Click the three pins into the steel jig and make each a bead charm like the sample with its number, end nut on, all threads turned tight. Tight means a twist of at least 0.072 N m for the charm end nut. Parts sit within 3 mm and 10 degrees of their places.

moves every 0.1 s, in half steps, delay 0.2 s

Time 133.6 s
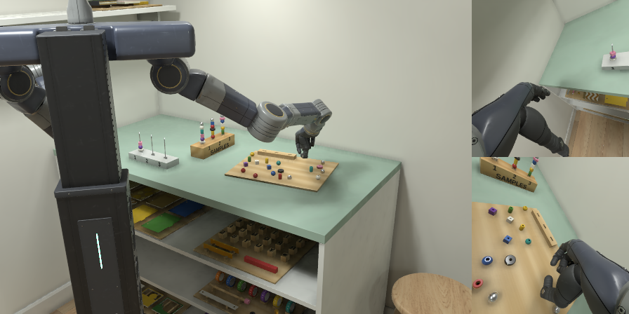C521 R560654651498600504483496599011t517529606i517565608m507543574r490540566l478539560e520593563 L340615648500600500518500402096t515512623i521394624m504394625r487393622l472396602e380615582

R523504491
hold
hold
hold
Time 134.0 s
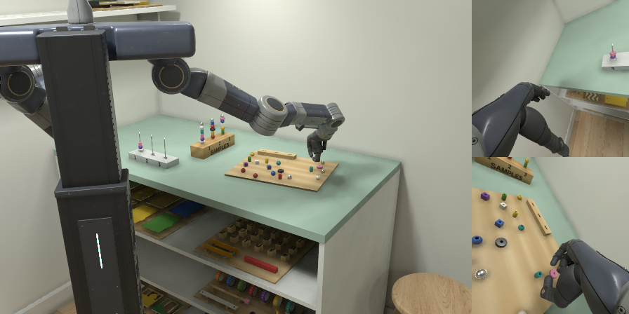C521 R569656648499600504483496599011t517529606i517565608m507543574r490540566l478539560e521590571 L340615648500600500518500402096t515512623i521394624m504394625r487393622l472396602e380615582

R495512497
R491528497
R491540497500498498500
R493542497
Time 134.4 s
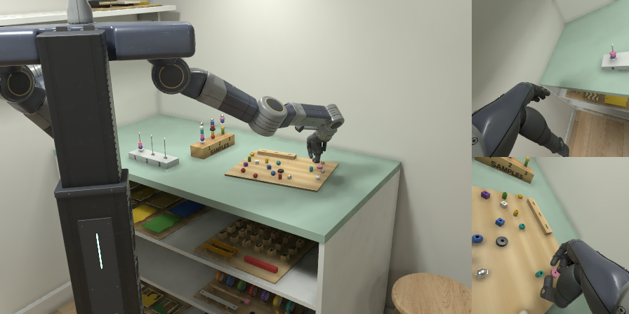C521 R568658648499600503483496599011t517529606i517565608m507543574r490540566l478539560e521591571 L340615648500600500518500402096t515512623i521394624m504394625r487393622l472396602e380615582

R496536499
R498524498
R498512498
hold
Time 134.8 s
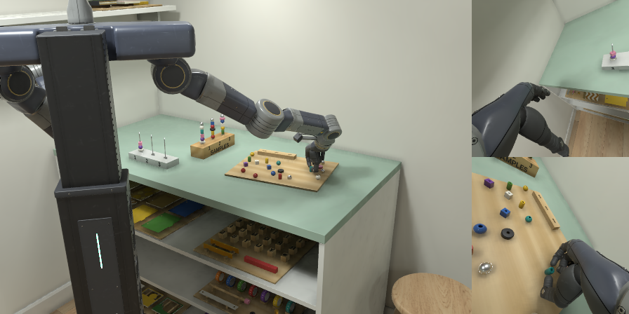C521 R567667648500600503483497598011t517529606i517565608m507543574r490540566l478539560e519594575 L340615648500600500518500402096t515512623i521394624m504394625r487393622l472396602e380615582

hold
Rt500504500i500496500
Rt500505500i501495500
Ri501495500
Ri501495500
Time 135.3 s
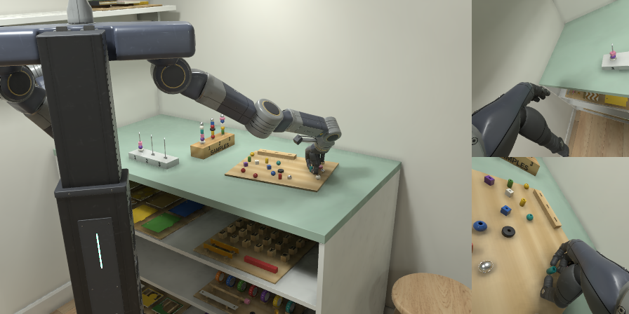C521 R567668648500600503483497598010t517529606i518564608m507543574r490540566l478539560e518594576 L340615648500600500518500402096t515512623i521394624m504394625r487393622l472396602e380615582

Rt500501500i500495500
Rt500498500i500499500
Rt500500498i500498498m500500499r500501499l501500499
Rt501502498i501498498m500500497r500500497l501500497
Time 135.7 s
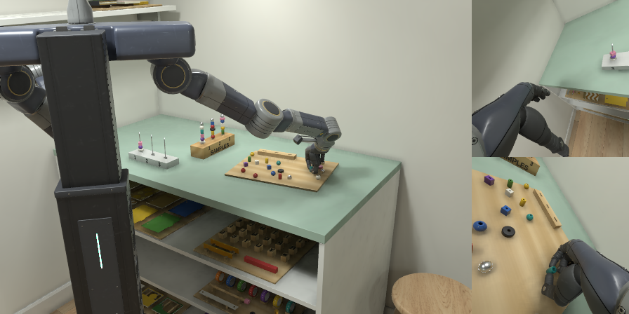C521 R567668648500600503483497598003t517533607i518558608m507543574r490540566l478539560e518594576 L340615648500600500518500402096t515512623i521394624m504394625r487393622l472396602e380615582

hold
Rt500503499i500497499m500500497r500500497l501500497
Ri500496499m500500497r500500497l500500497
Rm500500497r500500497
